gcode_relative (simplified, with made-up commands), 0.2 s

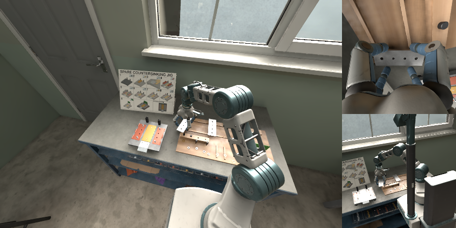R 563 219 40, -1 0 -100, -49 87 1, 79, tips 0 -49 158, 49 0 158, 0 49 157, -49 0 157. Base. Camera 17 182 728, 65 16 -74, 24 -97 0

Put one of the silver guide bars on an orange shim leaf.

G91 G1 X0.0 Y0.0 Z0.0 A0.0 B0.0 C0.0 S57.9
M100 (thumb) 0.0 6.0 0.1
M100 (index) -6.0 0.0 0.1
M100 (middle) 0.0 -5.1 0.1
M100 (ring) 5.1 0.0 0.1
